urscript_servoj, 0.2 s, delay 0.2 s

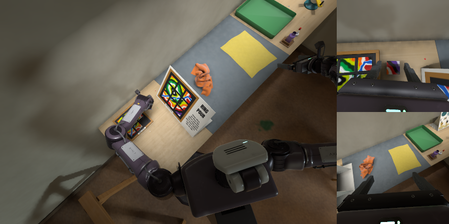R joints 46 113 -39 102 -51 19 -86, 486 -547 441, 68 6 -73, 11 -99 2, 110. L joints 75 37 -109 72 -42 -30 -36, 635 272 64, 48 20 -86, 38 -92 0, 64. Torso joints 880. Base. Camera 107 155 1251, 32 -3 -95, -24 -97 -5
servoj([0.8089, 1.9644, -0.6865, 1.7818, -0.8816, 0.3271, -1.5084]) # right
rq_move(0) # right
servoj([1.3119, 0.6380, -1.9036, 1.2648, -0.7353, -0.5173, -0.6227]) # left
rq_move(107) # left
set_torso([0.880])
set_base([0.000, 0.000, 0.0000])

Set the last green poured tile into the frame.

servoj([0.8108, 1.9661, -0.6877, 1.7838, -0.8809, 0.3276, -1.5075]) # right
servoj([1.2943, 0.6050, -1.8911, 1.2255, -0.7523, -0.5276, -0.5900]) # left
set_base([0.000, 0.000, 0.0003])
